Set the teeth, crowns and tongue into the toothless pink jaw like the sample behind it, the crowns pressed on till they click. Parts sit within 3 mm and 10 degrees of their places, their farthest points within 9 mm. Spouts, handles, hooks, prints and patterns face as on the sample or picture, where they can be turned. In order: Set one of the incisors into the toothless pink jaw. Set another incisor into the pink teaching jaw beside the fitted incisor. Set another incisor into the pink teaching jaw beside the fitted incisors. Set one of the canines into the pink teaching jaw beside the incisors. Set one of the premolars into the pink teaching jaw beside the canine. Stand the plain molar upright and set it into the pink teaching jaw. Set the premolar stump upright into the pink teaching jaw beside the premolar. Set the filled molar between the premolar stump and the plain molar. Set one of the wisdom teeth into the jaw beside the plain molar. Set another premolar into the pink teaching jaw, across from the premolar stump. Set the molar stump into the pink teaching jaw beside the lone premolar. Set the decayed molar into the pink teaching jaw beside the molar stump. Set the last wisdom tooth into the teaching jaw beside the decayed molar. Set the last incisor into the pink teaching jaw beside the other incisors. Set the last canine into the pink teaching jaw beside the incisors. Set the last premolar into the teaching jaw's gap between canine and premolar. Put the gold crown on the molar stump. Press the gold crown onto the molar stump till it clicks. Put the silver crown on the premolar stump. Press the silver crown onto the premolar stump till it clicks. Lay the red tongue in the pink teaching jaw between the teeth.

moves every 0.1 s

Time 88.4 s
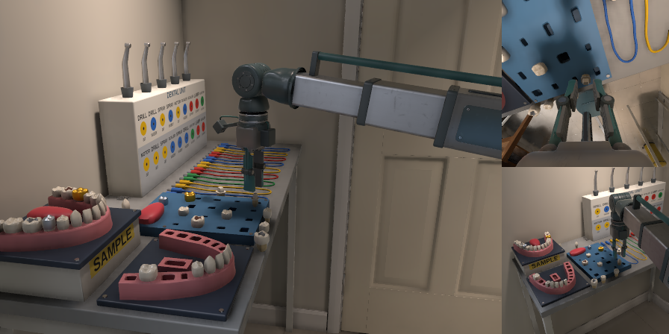C518 R502579471500600500554500584024e524525459

R500500500
hold
hold
R500506500500499500500
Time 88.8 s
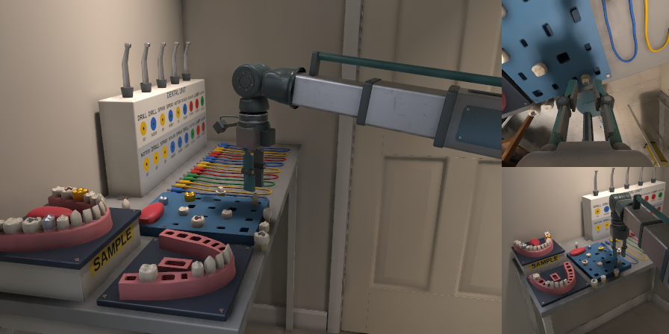C518 R502579471500600500554500584024e523525459

R500512500
R500515500
R500514500
R500509500
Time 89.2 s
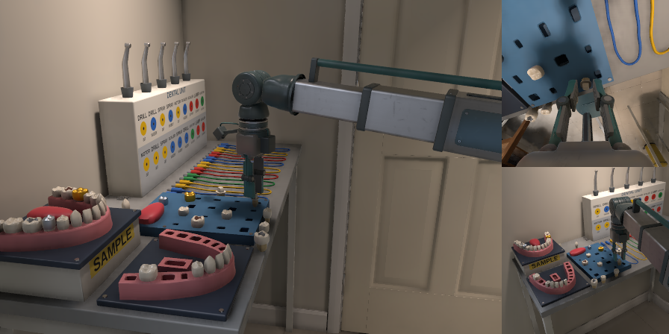C518 R502583471500600500554500584024e524528459

hold
hold
R500501500501500500485
hold
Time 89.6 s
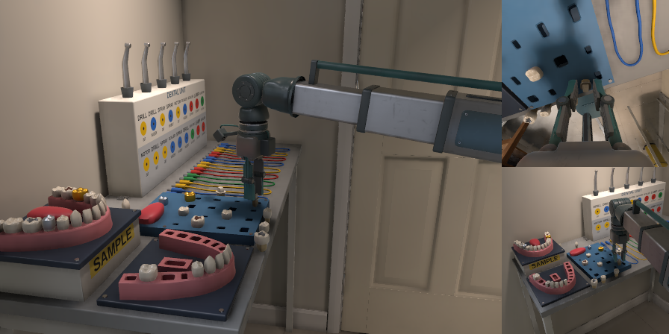C518 R502584471500600500554500584023e524529459

R500500500
hold
hold
hold
R500494500
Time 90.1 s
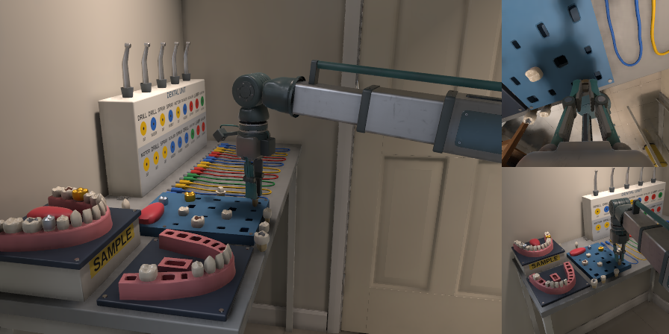C518 R502584471500600500554500584011e524529459

R500487499500499500500
R497474492500498500500
R494464481500496500500
R487461463500492500500
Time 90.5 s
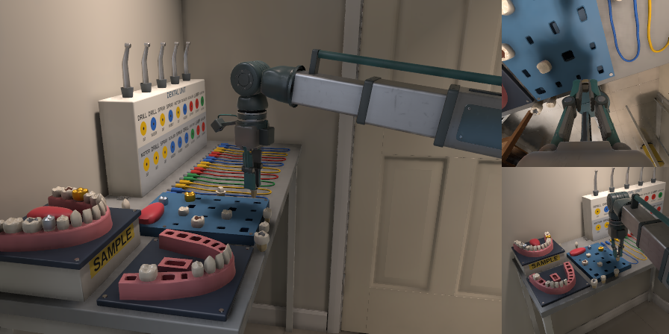C518 R501576468500600500551500586011e523524457

R482466447500487500500
R477476434499483500500
R475485427499480500500
R474492424499479500500
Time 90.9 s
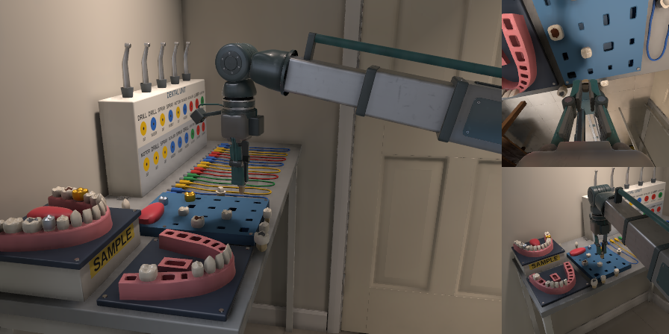C518 R493568448500600500535500594011e517516442

R473497423500479500500
R473500423500479500500
R473500423500478500500
R473500423499478500500
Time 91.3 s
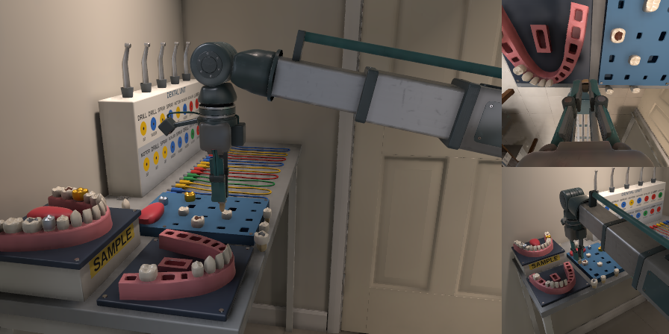C518 R484568424500600501512499599011e509516421

R473501423499479500500
R473504424499480500500
R475508427500482500500
R479517438500487500500
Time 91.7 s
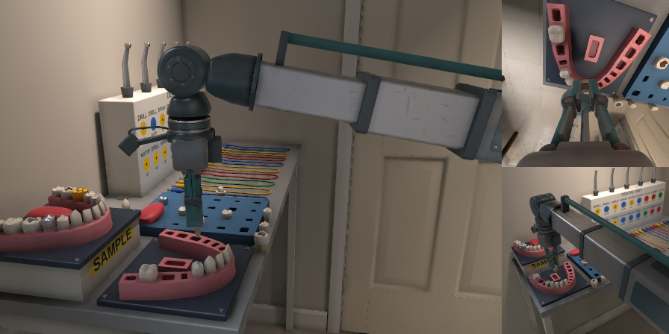C518 R476569400500600501491499600011e501516401

R484525453500491500500
R490527472
R495524487
R499515496
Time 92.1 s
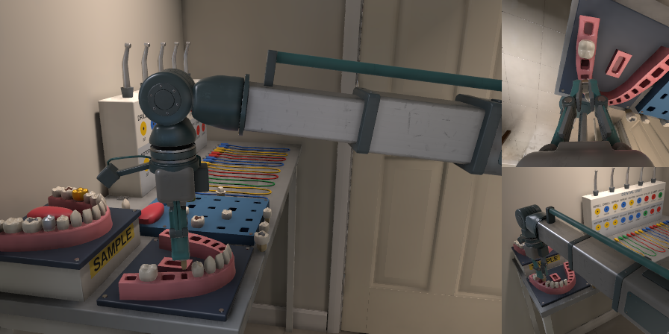C518 R472577391500600501485499599011e497523390

hold
R500503500
hold
hold
R500503500
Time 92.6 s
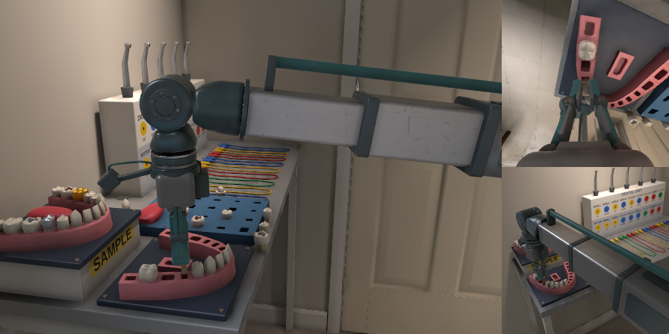C518 R472578391500600500485500599011e497524390

R500507500499500501495
R500512500499500501495
R500516500499500501495
R500518500
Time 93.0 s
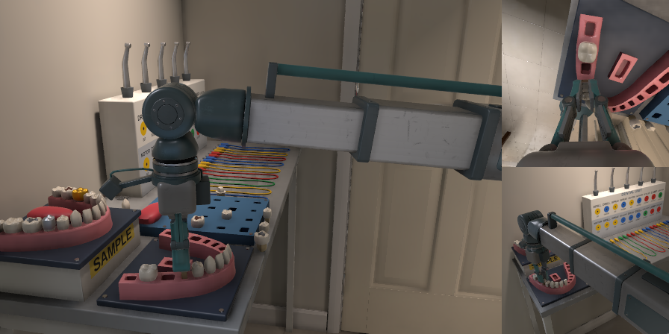C518 R472582391499600500485500599010e497527391

R500518500
R500514500
R500509500
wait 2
R500504500
R500502500500501499510
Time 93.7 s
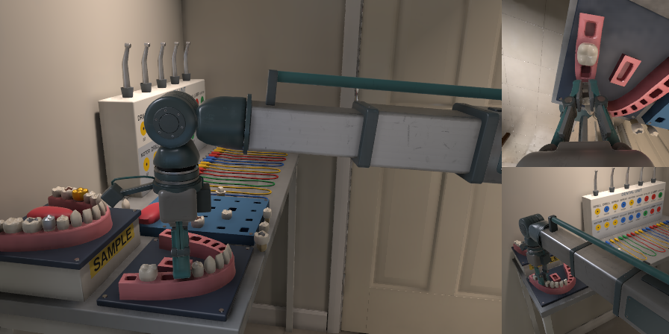C518 R472584391499600499485500599010e497530391

R500501500500501499508
hold
R500501500500500500500
hold
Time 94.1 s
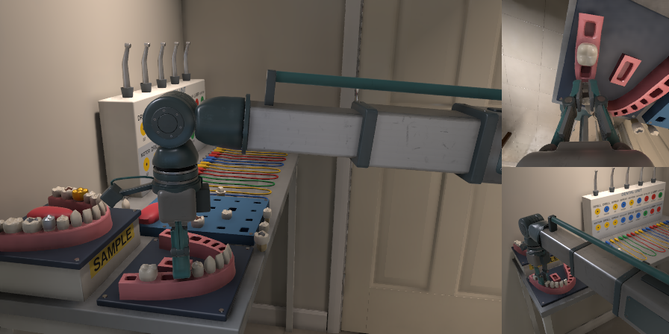C518 R472584391500600499486501599010e497529391

hold
hold
hold
hold
hold
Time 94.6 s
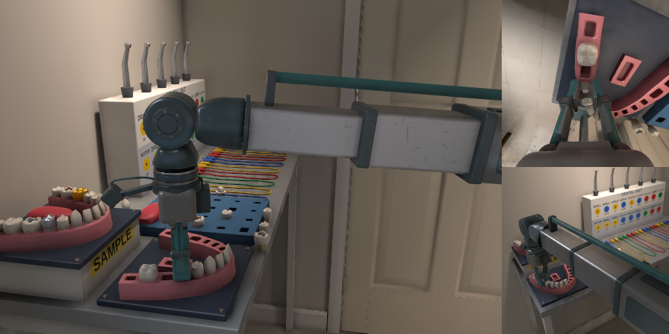C518 R472584391500600499486501599018e497530391

R500494500
R501487501500501500521
R503476504500504500500
R507470509500509500500
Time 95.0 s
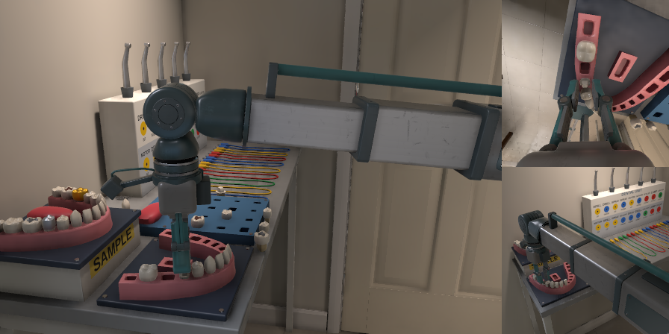C518 R473580391500600499488501599025e498527391

R516474519500517500500
R526482531501526500500
R537492544500537499500
R545497554500546499500
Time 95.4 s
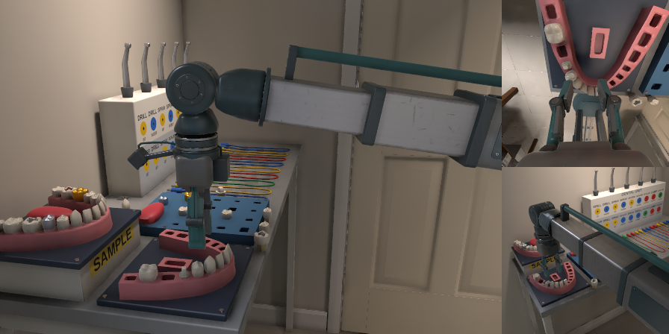C518 R481574401500600500517500599039e504521397

R550499560500553499500
R552501562500554500500
R548502558501551500500
R543505552501545500500
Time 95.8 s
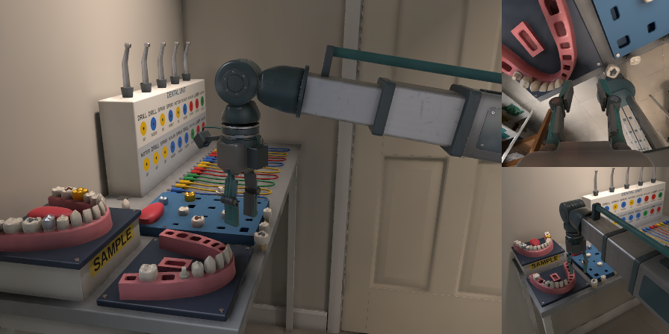C518 R497574420500600500567501574039e520521413

R532514540501536499500
R522524527500527499500
R512529515500516500500
R506526507500509500500
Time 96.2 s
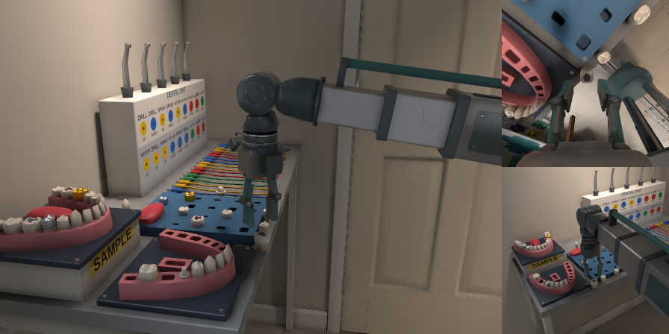C518 R504581428500600500586500551039e528526422

R502517502
hold
hold
hold
hold
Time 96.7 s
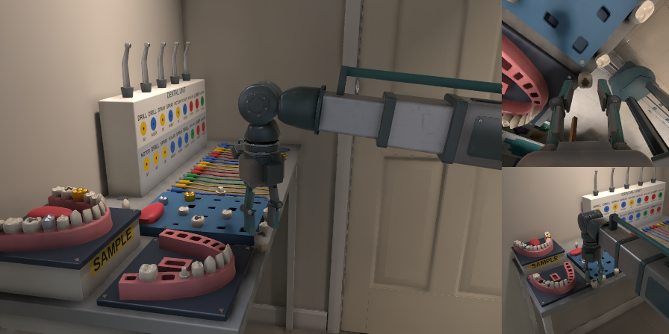C518 R505584428500600500587500549039e528530422

R500506500500499500500
R500513500
R500516500
R500516500
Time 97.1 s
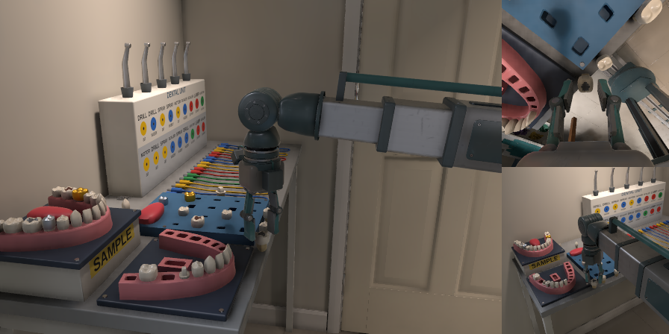C518 R504588428500600500586500550039e528532422

R500510500
hold
hold
R500501500500500500485
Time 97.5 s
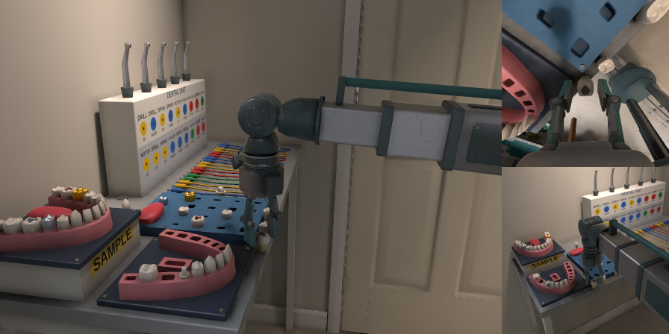C518 R504590428500600500586500550039e528535422

hold
hold
hold
hold
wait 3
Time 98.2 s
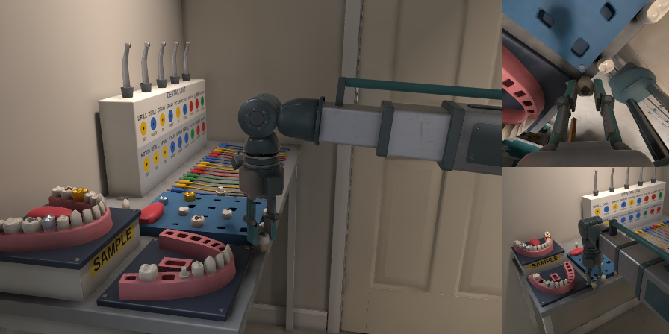C518 R504590428500600500586500550025e528535422

R500493500
R499483498500498500500
R494468493500492500500
R486456485500484500500
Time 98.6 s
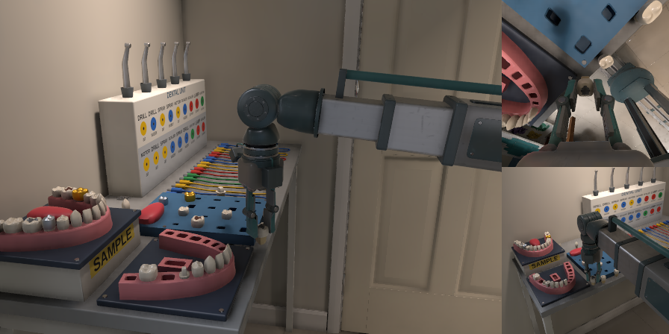C518 R504584427500600500584500554025e528531422

R472454471500471500500
R458460456500460500500
R447473445500452500500
R441485438500448500500
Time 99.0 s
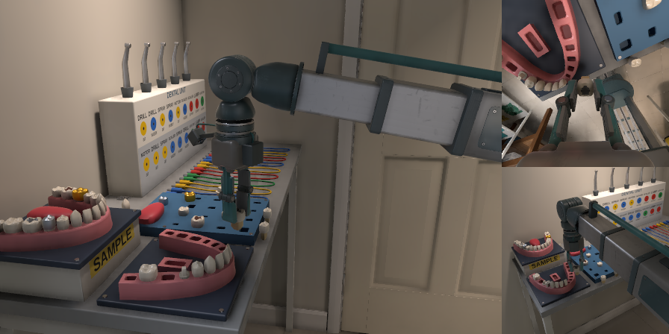C518 R491572415500600500555500583025e517520413

R439494436500447500500
R440500436500449500500
R447508444500458500500
R457515454499470500500
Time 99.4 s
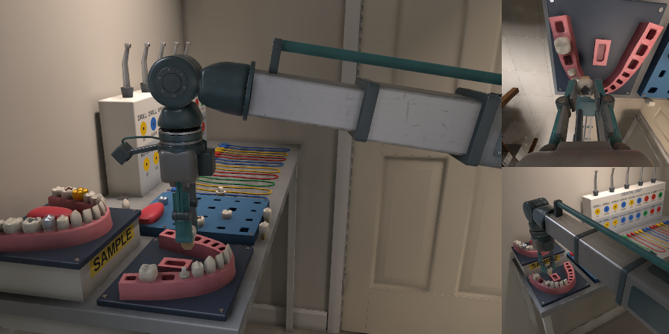C518 R472572396500600501506499600025e498519396

R472520470499483500500
R485521484
R495515494
R499509499
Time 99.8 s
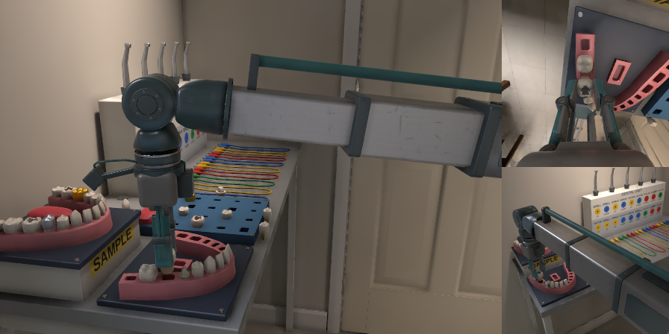C518 R467578390500600500495500600025e491524390

hold
hold
hold
R500503500
R500507500500500500490
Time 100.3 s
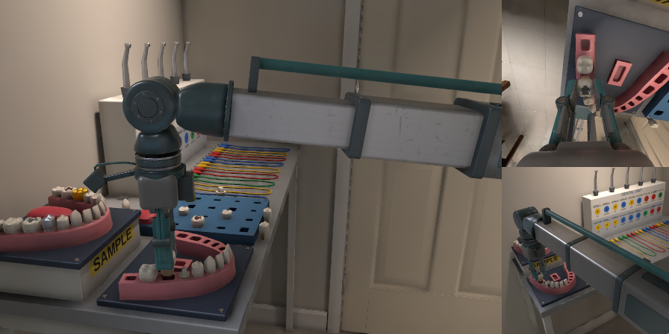C518 R467579390500600500495500600025e491525390

R500512500
R500516500
R500518500
R500518500
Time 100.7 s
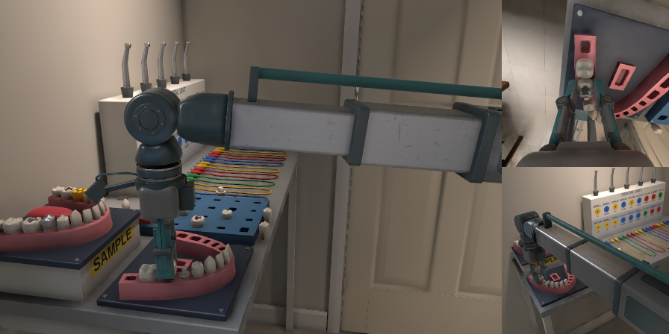C518 R467583390500600500495500600024e491528390

R500514500
hold
hold
R500504500
R500502500500499500510
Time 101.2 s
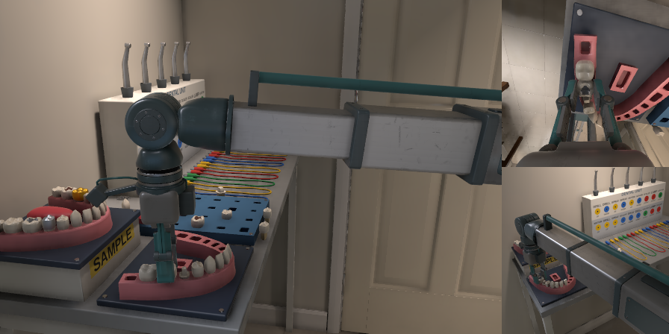C518 R467584390500600500495500600024e491530390

R500501500500499500508
hold
R500498500500500500500
hold
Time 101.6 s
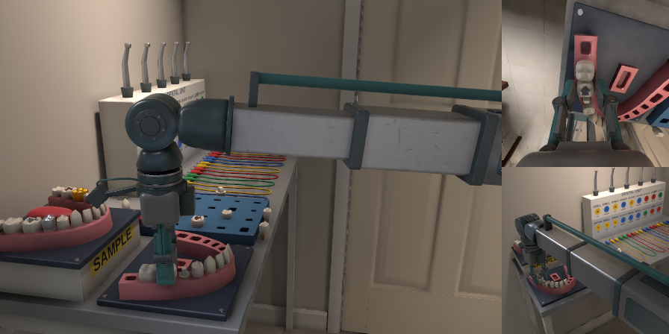C518 R467585390500600500495500600032e492530390

hold
hold
hold
R500493500
R500486501
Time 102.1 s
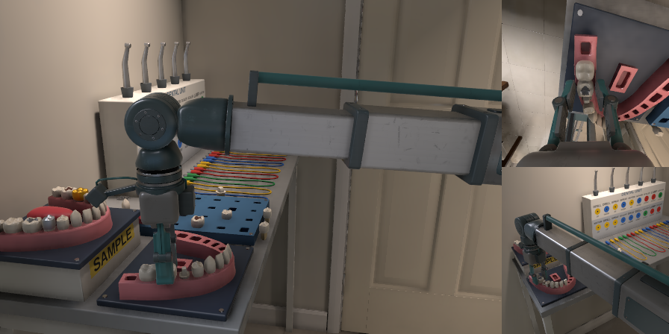C518 R467584390500600500495500600032e491530390

R500477505500499500500
R499474513500496500503
R498480528500489500500
R497488545500481500500
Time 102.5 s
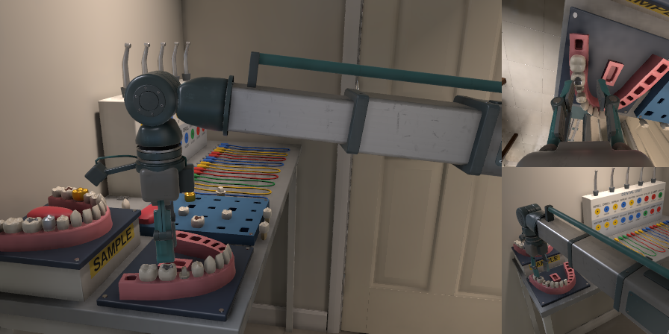C518 R466577395500600500489500599035e491523393

R495496563500469500500
R494499576500459500500
R494500583500452500500
R494500586500450500500
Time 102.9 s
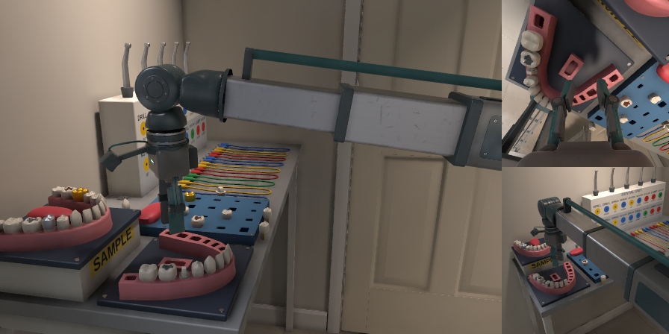C518 R465576418500600499448501586035e490522412

R494500587500449500500
R494500587501449500500
R494500583501451501500
R495502577501456501500
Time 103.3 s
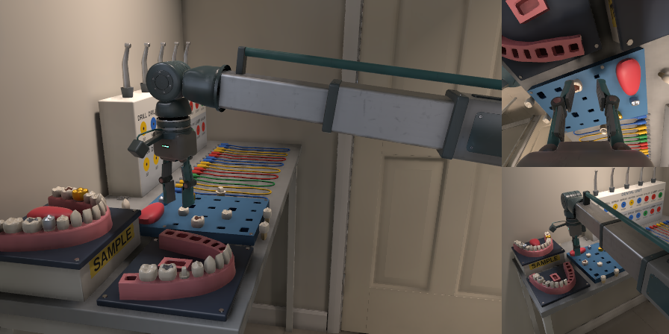C518 R464576445500600500412500547035e487522435

R496509562500466500500
R497517545500477500500
R498522526501487500500
R499521512501493500500
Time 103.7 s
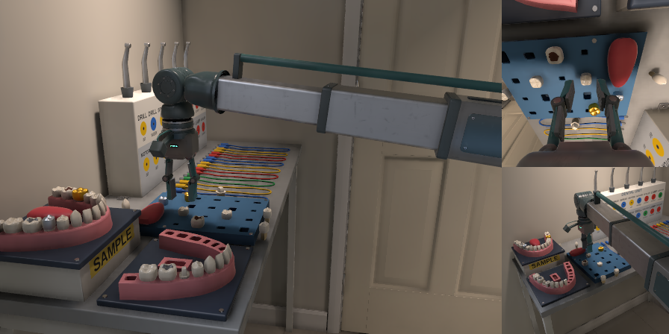C518 R463581459500600500403500523035e486526450

R500515505
hold
hold
R500501500
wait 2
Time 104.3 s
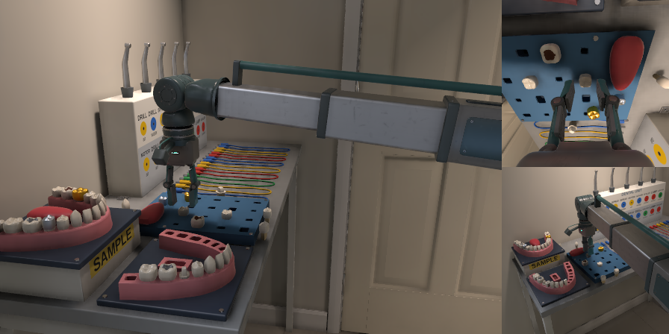C518 R463584460500600500402500521035e486529451

R500506500
R500512500
R500515500
R500514500
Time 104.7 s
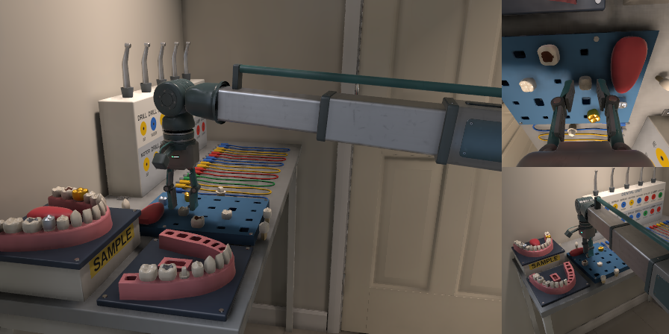C518 R463587460500600500402500521035e486531451

R500509500
hold
hold
R500500500500500500485
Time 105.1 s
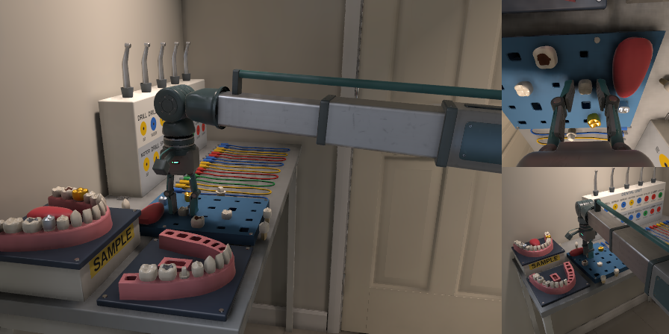C518 R463589460500600500402500521035e486533451

R500500500
hold
hold
hold
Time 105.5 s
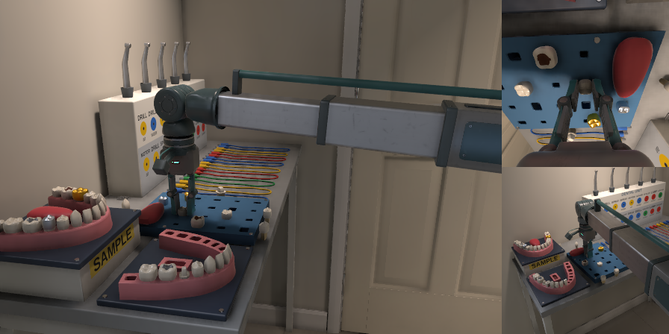C518 R463589460500600500402500521021e486533451

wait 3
R500494500
R500488500
R500478500
R500471499500501500500
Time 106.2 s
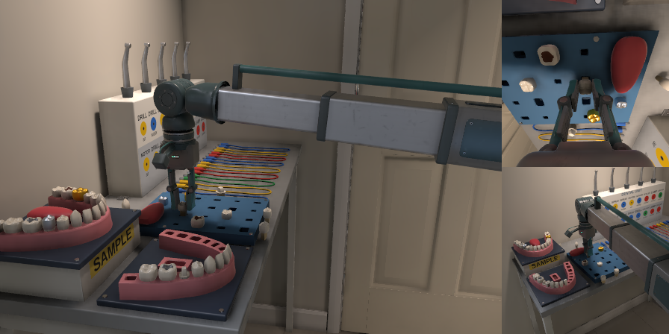C518 R463585460500600500402500521021e486531451

R499463491500505500500
R497459480500511500500
R495466461500522500500
R492476444500533500500
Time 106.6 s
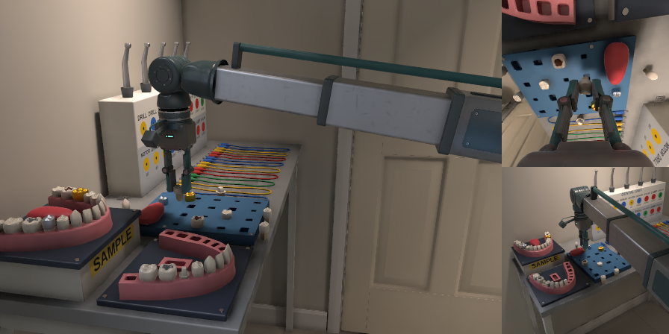C518 R462573453500600500406500534021e485520447

R491488430500542500500
R490495423500547500500
R490498420500549500500
R490500418500550500500
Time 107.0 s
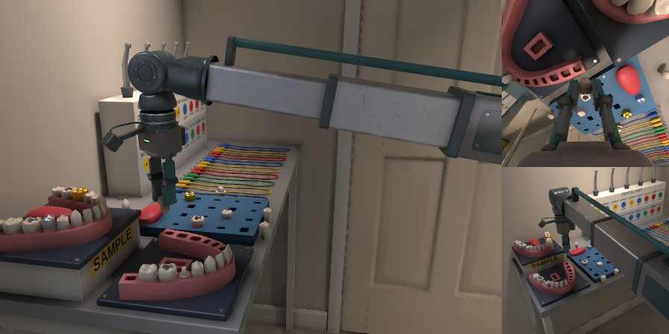C518 R458571429500600501434500575021e483518427

R489500418499550500500
R489500419499550500500
R490500422499546500500
R491502427500540500500
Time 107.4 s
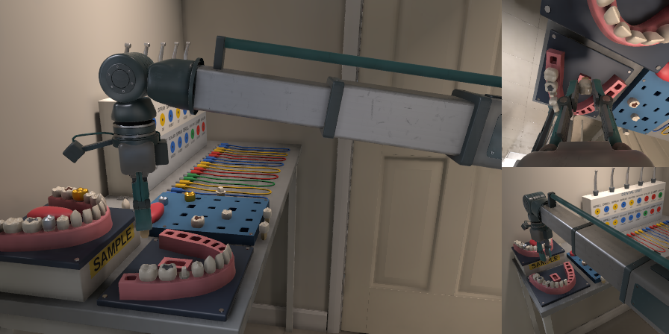C518 R454571404500600500480500598021e479518405

R493509441500529500500
R495517457500519500500
R497521476
R498520488
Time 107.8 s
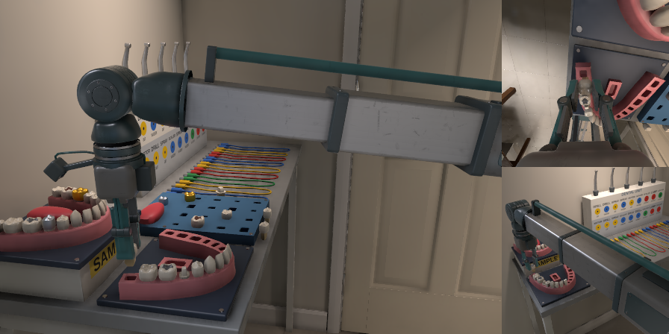C518 R453576391500600501502499600021e477521390

R499514496
hold
R500503500
hold
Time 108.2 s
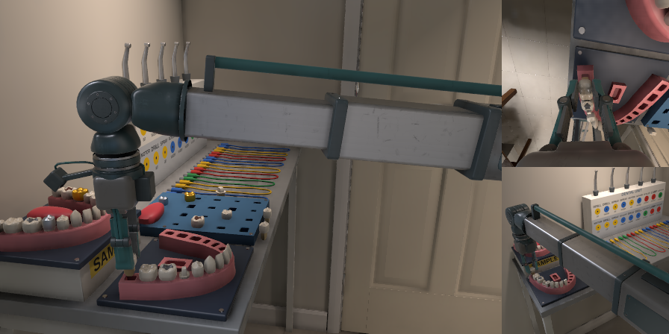C518 R452579390500600500502500600021e477524390

hold
hold
R500503500
R501507500500500500490
R501512500
